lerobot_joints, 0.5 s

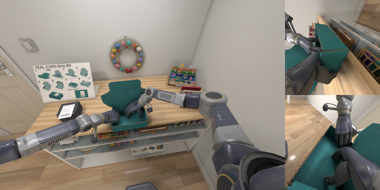R joints 22 78 -103 61 122 -51 -65, 546 -19 838, 1 2 -100, 4 100 2, 66, tips 14 6 124, 21 87 125, 3 88 125, -13 88 121, -27 90 109. L joints 51 76 -114 93 58 -16 -42, 557 126 842, 68 6 -73, -5 100 4, 5, tips 15 -38 123, 21 -58 124, 4 -58 125, -12 -59 121, -27 -59 109. Torso joints 562. Base. Camera 115 -11 1431, 73 -11 -67, -15 -99 0
{"right_j1.pos": 22.4, "right_j2.pos": 78.5, "right_j3.pos": -102.7, "right_j4.pos": 60.7, "right_j5.pos": 121.5, "right_j6.pos": -50.6, "right_j7.pos": -65.3, "right_grip.pos": 69, "right_thumb_x.pos": 14.0, "right_thumb_y.pos": 6.2, "right_thumb_z.pos": 124.2, "right_index_x.pos": 20.6, "right_index_y.pos": 87.0, "right_index_z.pos": 125.4, "right_middle_x.pos": 3.5, "right_middle_y.pos": 87.5, "right_middle_z.pos": 125.3, "right_ring_x.pos": -12.6, "right_ring_y.pos": 87.5, "right_ring_z.pos": 121.4, "right_little_x.pos": -27.3, "right_little_y.pos": 89.7, "right_little_z.pos": 108.9, "left_j1.pos": 51.1, "left_j2.pos": 75.5, "left_j3.pos": -113.7, "left_j4.pos": 93.4, "left_j5.pos": 58.3, "left_j6.pos": -16.0, "left_j7.pos": -42.1, "left_grip.pos": 5, "left_thumb_x.pos": 14.8, "left_thumb_y.pos": -38.1, "left_thumb_z.pos": 123.2, "left_index_x.pos": 20.8, "left_index_y.pos": -58.4, "left_index_z.pos": 123.8, "left_middle_x.pos": 4.5, "left_middle_y.pos": -58.2, "left_middle_z.pos": 124.8, "left_ring_x.pos": -12.2, "left_ring_y.pos": -58.8, "left_ring_z.pos": 120.9, "left_little_x.pos": -27.0, "left_little_y.pos": -59.2, "left_little_z.pos": 109.2, "t1.pos": 562.5, "forward.pos": 0.0, "left.pos": 0.0, "turn_left.pos": 0.0}

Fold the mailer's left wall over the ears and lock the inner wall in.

{"right_j1.pos": 22.8, "right_j2.pos": 76.2, "right_j3.pos": -102.3, "right_j4.pos": 60.0, "right_j5.pos": 122.2, "right_j6.pos": -50.2, "right_j7.pos": -67.1, "right_grip.pos": 53, "right_thumb_x.pos": 25.1, "right_thumb_y.pos": 18.9, "right_thumb_z.pos": 124.2, "right_index_x.pos": 20.5, "right_index_y.pos": 86.8, "right_index_z.pos": 125.4, "right_middle_x.pos": 4.2, "right_middle_y.pos": 87.8, "right_middle_z.pos": 125.7, "right_ring_x.pos": -12.5, "right_ring_y.pos": 87.7, "right_ring_z.pos": 121.4, "right_little_x.pos": -27.3, "right_little_y.pos": 89.9, "right_little_z.pos": 109.5, "left_j1.pos": 56.8, "left_j2.pos": 55.2, "left_j3.pos": -105.4, "left_j4.pos": 96.1, "left_j5.pos": 25.0, "left_j6.pos": -25.9, "left_j7.pos": -37.4, "left_grip.pos": 8, "left_thumb_x.pos": 15.5, "left_thumb_y.pos": -38.6, "left_thumb_z.pos": 123.1, "left_index_x.pos": 20.8, "left_index_y.pos": -63.1, "left_index_z.pos": 124.8, "left_middle_x.pos": 4.4, "left_middle_y.pos": -58.3, "left_middle_z.pos": 124.1, "left_ring_x.pos": -12.2, "left_ring_y.pos": -59.5, "left_ring_z.pos": 121.2, "left_little_x.pos": -27.4, "left_little_y.pos": -59.6, "left_little_z.pos": 109.1, "t1.pos": 560.6, "forward.pos": 0.0, "left.pos": 0.0, "turn_left.pos": 0.0}
